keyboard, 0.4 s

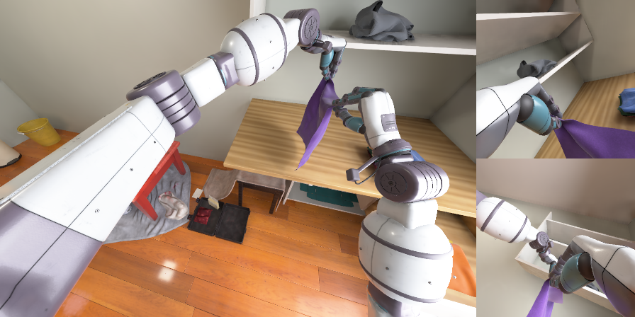R 296 225 435, -16 30 94, -1 -95 30, 0, tips 21 49 153, 29 62 155, 5 60 154. L 361 221 679, 37 91 19, -77 42 -48, 0, tips 21 -49 153, 30 -64 155, 6 -61 154. Base. Head 0 46. Camera 1353, 0 72 69, 100 0 0

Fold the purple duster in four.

R> d8 f13 s2 L> d9 f12 s2 e1
